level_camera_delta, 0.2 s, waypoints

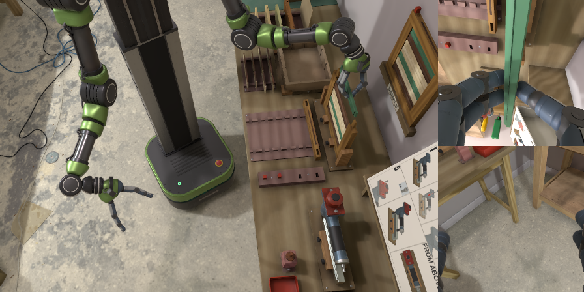R -381 1208 428, 68 56 -48, -61 6 -79, 126, tips 0 -75 146, 12 74 147, -12 74 147. L 407 1084 816, -6 89 -45, 100 8 3, 6, tips 0 12 145, 12 -12 146, -12 -12 147. Base. Camera 1395, -6 87 49, 100 7 0

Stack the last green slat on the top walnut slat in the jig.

R499500500500500500500 L500532499500499501494t500488495i500511495m500513494 B500500500
